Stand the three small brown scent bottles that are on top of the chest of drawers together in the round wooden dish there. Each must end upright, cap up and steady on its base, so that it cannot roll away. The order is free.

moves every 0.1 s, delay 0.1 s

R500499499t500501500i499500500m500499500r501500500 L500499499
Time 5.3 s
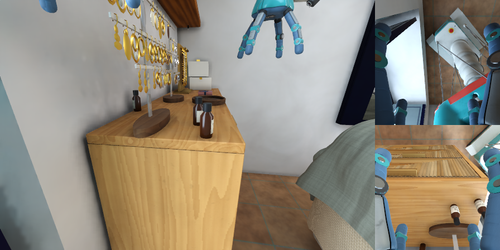C518 R548490357499600500420500439126t500427623i572500623m500572623r428500623e608449318 L469482289500600499580500561126t500573623i573500623m500427623r427500623e415447246

Rt500503500i496500501m500496501r504500501
Rt500520505i481500505m500481505r519500505
Rt500523506i481500505m500481505r519500505
Rt500522504i481500504m500481504r519500504
Rt500514501i481500502m500481502r519500502
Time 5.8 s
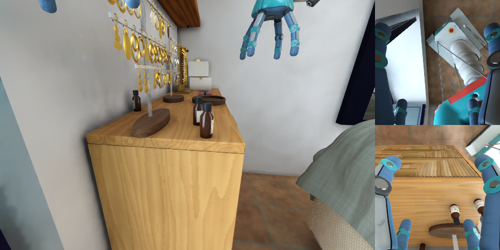C518 R548490357499600500420500439097t500446628i557500628m500557628r443500628e608449318 L469482289500600499580500561126t500573623i573500623m500427623r427500623e415447246

Rt500508499i481500500m500481500r519500500
Rt500507498i483500499m500481499r517500499
Rt500508498i487500499m500481498r513500499
Rt500511497i490500498m500482497r510500498
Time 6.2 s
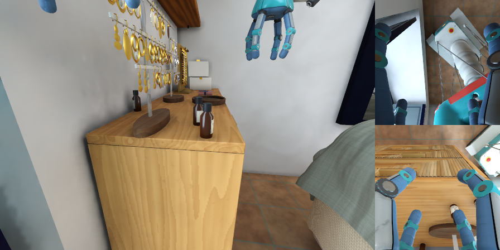C518 R548490357499600500420500439067t500458628i538500628m500538628r462500628e608449318 L469482289500600499580500561126t500573623i573500623m500427623r427500623e415447246

Rt500510496i492500497m500482495r508500497
Ri494500497m500483494r506500497
Ri495500497m500483493r505500497
Ri496500498m500484492r504500498
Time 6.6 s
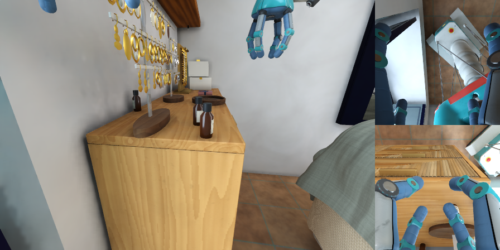C518 R548490357499600500420500439034t500470624i527500625m500517624r473500625e608449318 L469482289500600499580500561126t500573623i573500623m500427623r427500623e415447246

Rm500485491
R501498499m500485490
R502497499m500486489
Rm500487488
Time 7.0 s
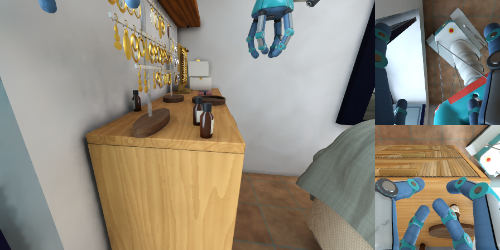C518 R548490356499600500420500439013t500470623i524500624m500497613r476500624e608449318 L469482289500600499580500561126t500573623i573500623m500427623r427500623e415447246

Rm500488487
Rm500491488
Rm500494490
R500499499m500497492
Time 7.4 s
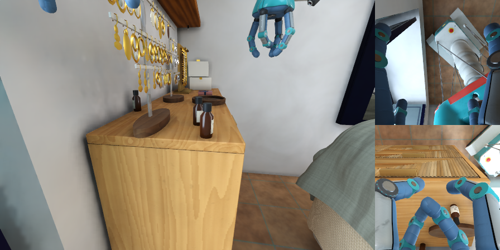C518 R548489356499600500420500439000t500470623i524500624m500484599r476500624e608449318 L469482289500600499580500561126t500573623i573500623m500427623r427500623e415447246

R499499499502497501500m500499493
R498500499503494501500m500499494
R496502498506489502500m500500494
R494504498508485503500m500500494
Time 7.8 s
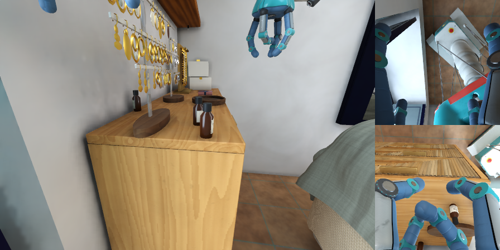C518 R548490356499600503423500436000t500470623i524500624m500482591r476500624e609449317 L469482289500600499580500561126t500573623i573500623m500427623r427500623e415447246

R493504497510481503500m500500494
R491504497511479503500m500500494
R491505497512478504500m500501494
R491506497512478504500m500501495
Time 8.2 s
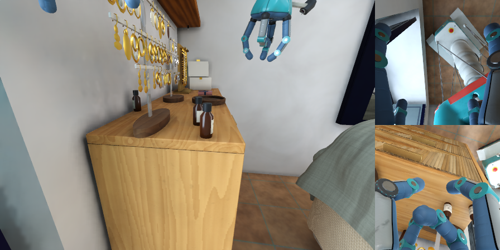C518 R543492356491598518447510416000t500470623i524500624m500482583r476500624e613450314 L469482289500600499580500561126t500573623i573500623m500427623r427500623e415447246

R492505497512478504500
R492505497512477504500
R492505497511477504500
R492506498511478504500
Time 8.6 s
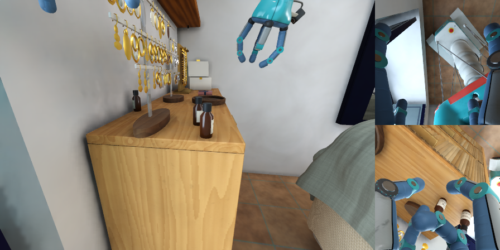C518 R539495355477593530477524406000t500470623i524500624m500483579r476500624e617451309 L469482289500600499580500561126t500573623i573500623m500427623r427500623e415447246

R491506498512478504500
R491506497512478504500
R492505498512478504500
R492505498511478504500
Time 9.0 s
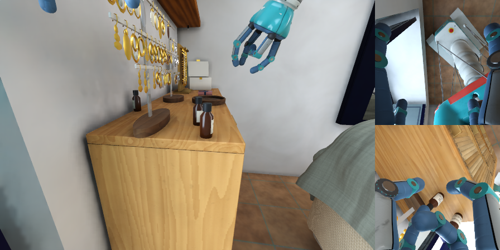C518 R535498354461585535506541409000t500470623i524500624m500483579r476500624e621452304 L469482289500600499580500561126t500573623i573500623m500427623r427500623e415447246

R491505498511478504500e506506493
R491505498512478504500
R491505498512477504500 L501498500
R492506498512477504500
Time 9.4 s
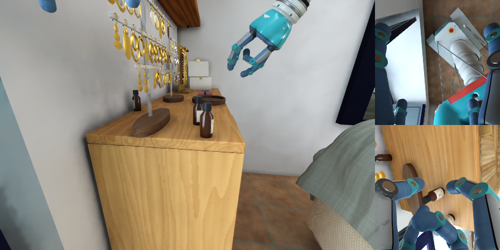C518 R530500354445576534532557424000t500470623i524500624m500483579r476500624e623454301 L469482289500600499580500561126t500573623i573500623m500427623r427500623e415446246

R492506499512478504500
R491505499512478504500
R491505498512477504500
R491505498512477504500
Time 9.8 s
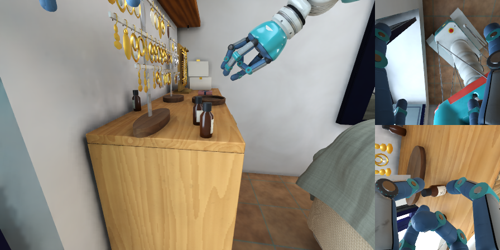C518 R527502353432568527548569446000t500470623i524500624m500483579r476500624e623454301 L469482289500600499580500561126t500573623i573500623m500427623r427500623e415446246

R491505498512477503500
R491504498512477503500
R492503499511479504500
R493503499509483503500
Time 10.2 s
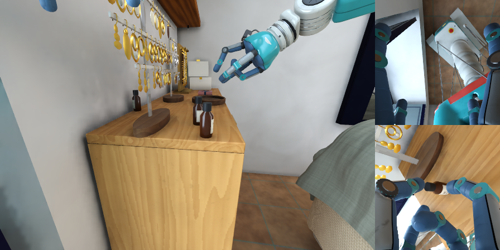C518 R522505353421560512558579481000t500470623i524500624m500483579r476500624e621455306 L469482289500600499580500561126t500573623i573500623m500427623r427500623e415446246

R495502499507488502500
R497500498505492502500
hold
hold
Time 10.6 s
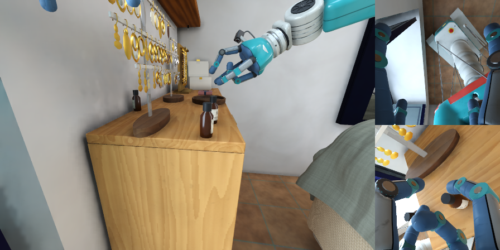C518 R520507352418557504557582497000t500470623i524500624m500483579r476500624e619455308 L469482289500600499580500561126t500573623i573500623m500427623r427500623e415446246

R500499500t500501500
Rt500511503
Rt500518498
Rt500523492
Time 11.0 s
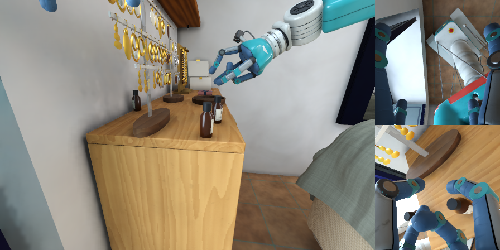C518 R520507352418557504557582498000t500473624i524500624m500483579r476500624e619455309 L469482289500600499580500561126t500573623i573500623m500427623r427500623e415446246

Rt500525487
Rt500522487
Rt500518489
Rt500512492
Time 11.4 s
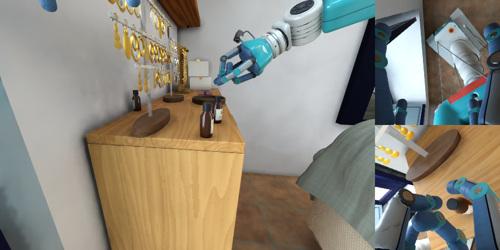C518 R520507352418557504557582497000t500502613i524500624m500483579r476500624e619455309 L469482289500600499580500561126t500573623i573500623m500427623r427500623e415446246

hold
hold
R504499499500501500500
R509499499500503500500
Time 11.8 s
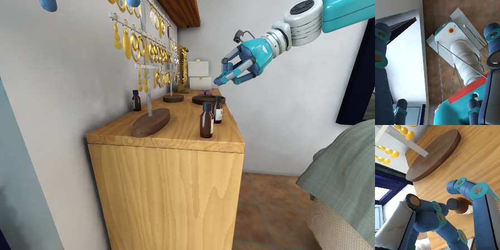C518 R520507352418557504557582497000t500508610i524500624m500484579r476500624e619455309 L469482289500600499580500561126t500573623i573500623m500427623r427500623e415446246

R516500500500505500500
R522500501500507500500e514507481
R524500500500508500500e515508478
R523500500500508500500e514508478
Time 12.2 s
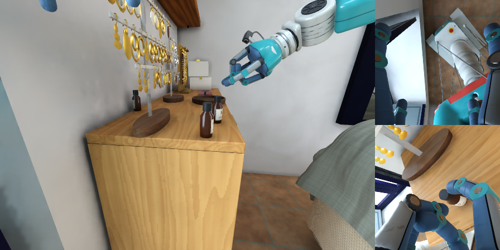C518 R526507353419557510557582493000t500508610i524500624m500484579r476500624e623457303 L469482289500600499580500561126t500573623i573500623m500427623r427500623e415446246

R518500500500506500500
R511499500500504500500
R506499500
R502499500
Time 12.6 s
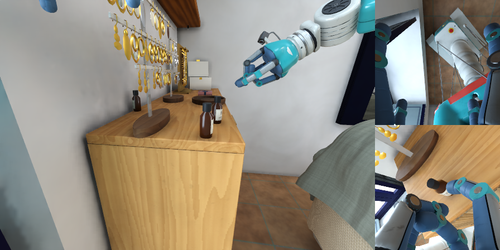C518 R534508353420557518556582488000t500508610i524500624m500484579r476500624e628459295 L469482289500600499580500561126t500573623i573500623m500427623r427500623e415447246

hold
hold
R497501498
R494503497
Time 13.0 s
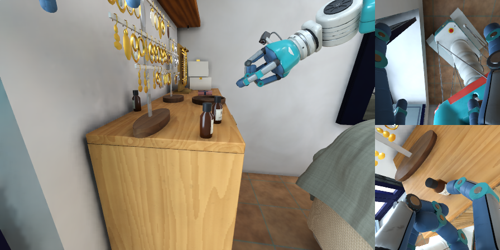C518 R535508353420557518556582488000t500508610i524500624m500484579r476500624e628459295 L469482289500600499580500561126t500573623i573500623m500427623r427500623e415447246

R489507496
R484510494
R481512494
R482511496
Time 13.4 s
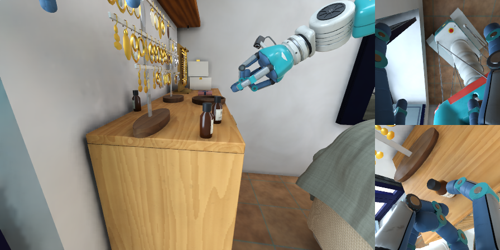C518 R530511352420557518556582488000t500508610i524500624m500484579r476500624e626458299 L469482289500600499580500561126t500573623i573500623m500427623r427500623e415447246

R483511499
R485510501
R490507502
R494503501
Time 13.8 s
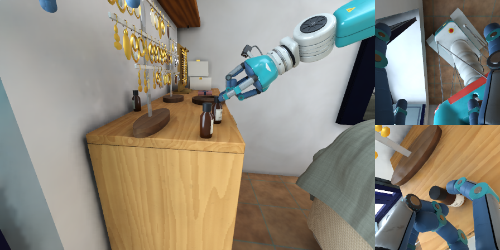C518 R521517351420557518556582488000t500508610i524500624m500484579r476500624e620456308 L469482289500600499580500561126t500573623i573500623m500427623r427500623e415447246

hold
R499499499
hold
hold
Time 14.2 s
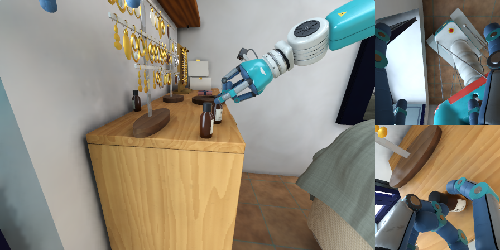C518 R520518352420557518556582488000t500508610i524500624m500484579r476500624e619456309 L469482289500600499580500561126t500573623i573500623m500427623r427500623e415447246

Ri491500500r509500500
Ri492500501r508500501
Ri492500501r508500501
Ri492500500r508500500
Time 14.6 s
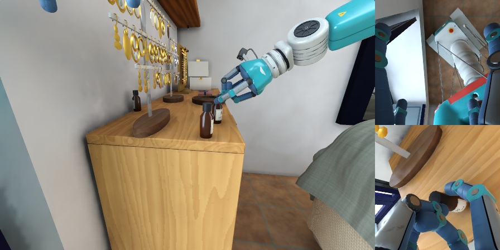C518 R520518351420557518556582488000t500508610i519500624m500484579r481500624e619456309 L469482289500600499580500561126t500573623i573500623m500427623r427500623e415447246

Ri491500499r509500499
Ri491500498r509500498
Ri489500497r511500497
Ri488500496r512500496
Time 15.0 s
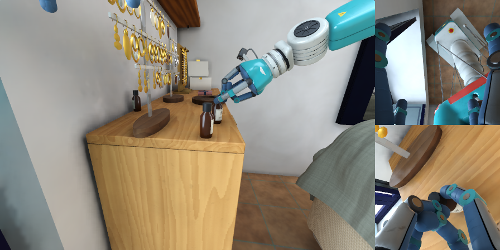C518 R520518351420557518556582488000t500511608i513500625m500484579r487500625e619456309 L469482289500600499580500561126t500573623i573500623m500427623r427500623e415447246

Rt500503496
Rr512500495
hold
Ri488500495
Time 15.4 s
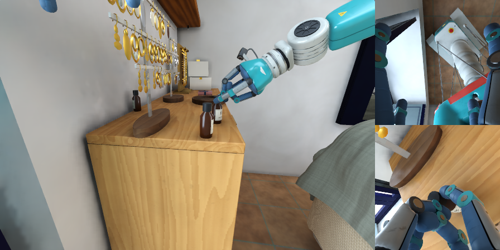C518 R520517351420557518556582488000t500512606i513500626m500484579r488500626e619456309 L469482289500600499580500561126t500573623i573500623m500427623r427500623e415447246

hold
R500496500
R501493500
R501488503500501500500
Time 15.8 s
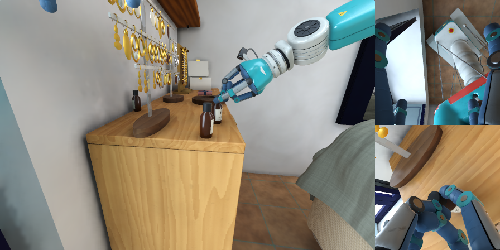C518 R520517352420557518556582488000t500511606i512500626m500484579r487500626e619456308 L469482289500600499580500561126t500573623i573500623m500427623r427500623e415447246

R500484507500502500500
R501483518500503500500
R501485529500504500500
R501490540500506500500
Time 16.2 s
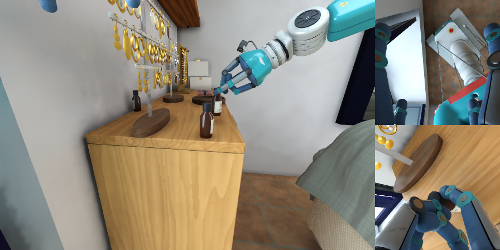C518 R521512356420557520556582486000t500512606i512500626m500485579r487500626e619455308 L469482289500600499580500561126t500573623i573500623m500427623r427500623e415447246

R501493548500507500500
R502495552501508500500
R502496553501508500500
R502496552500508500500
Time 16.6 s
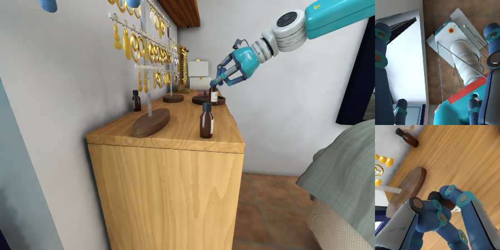C518 R521509376423557527554582481000t500512606i512500626m500484579r487500626e613454316 L469482289500600499580500561126t500573623i573500623m500427623r427500623e415447246

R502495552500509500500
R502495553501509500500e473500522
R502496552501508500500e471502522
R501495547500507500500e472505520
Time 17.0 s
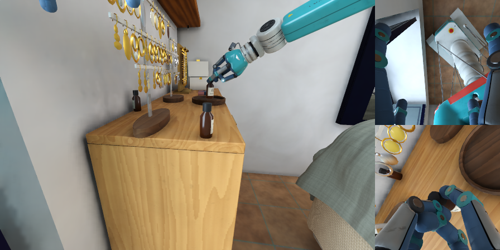C518 R522507402427558538551582474000t500512606i512500626m500484579r487500626e599454327 L469482289500600499580500561126t500573623i573500623m500427623r427500623e415446246

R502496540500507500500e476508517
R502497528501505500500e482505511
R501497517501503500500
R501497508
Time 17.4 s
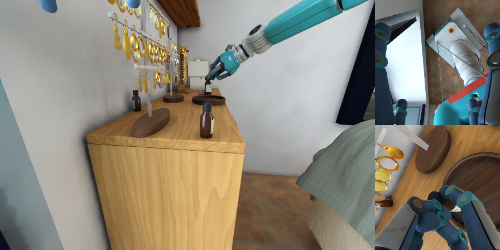C518 R523507417431558543549582470000t500512606i512500626m500485579r487500626e591456332 L469482289500600499580500561126t500573623i573500623m500427623r427500623e415447246

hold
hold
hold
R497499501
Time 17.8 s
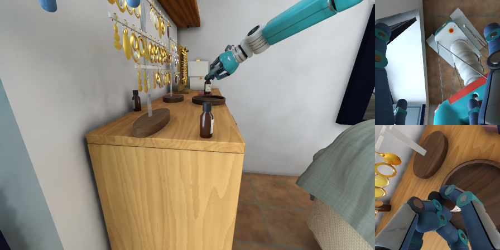C518 R523507419431558544549582469000t500512606i512500626m500484579r487500626e590456333 L469482289500600499580500561126t500573623i573500623m500427623r427500623e415446246

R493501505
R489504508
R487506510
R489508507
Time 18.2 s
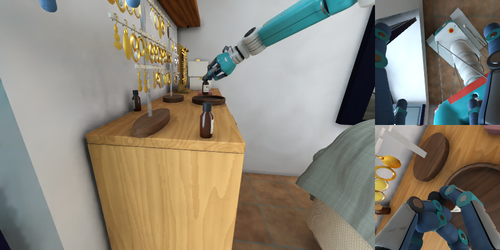C518 R519508422431558544549582469000t500512606i512500626m500484579r487500626e584459336 L469482289500600499580500561126t500573623i573500623m500427623r427500623e415447246

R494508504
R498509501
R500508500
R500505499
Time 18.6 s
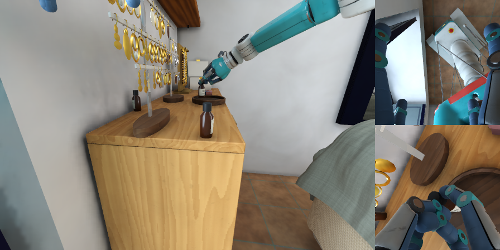C518 R516513424431558544549582469000t500512606i512500626m500484579r487500626e582462337 L470482289500600499580500561126t500573623i573500623m500427623r427500623e415446246

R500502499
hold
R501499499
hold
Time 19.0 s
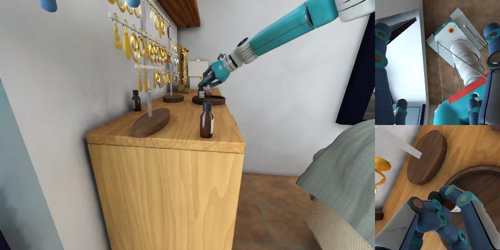C518 R516514424431558544549582469000t500512606i512500626m500484579r487500626e582463338 L469482289500600499580500561126t500573623i573500623m500427623r427500623e415447246

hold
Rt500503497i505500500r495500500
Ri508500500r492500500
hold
